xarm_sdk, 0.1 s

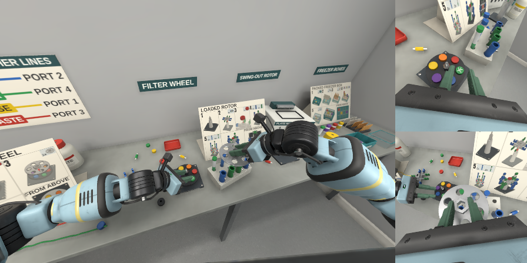R 443 -171 234, 52 50 -69, 69 -73 0, 31. L 437 23 100, 52 -60 -61, -76 -66 1, 31. Base. Camera 103 -5 593, 79 -5 -61, -6 -100 0
right.set_servo_cartesian([443.4, -170.6, 234.2, 180.0, -46.1, 43.5])
right.set_gripper_position(238)
left.set_servo_cartesian([437.4, 22.7, 100.3, 179.2, -52.6, -48.4])
left.set_gripper_position(243)
base.move(0.0, 0.0, 0.0)

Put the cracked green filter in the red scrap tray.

right.set_servo_cartesian([443.6, -170.2, 234.4, 180.2, -46.0, 43.3])
right.set_gripper_position(0)
left.set_servo_cartesian([439.7, 19.6, 96.8, 179.1, -52.5, -48.2])
base.move(0.0, -0.1, 0.0)
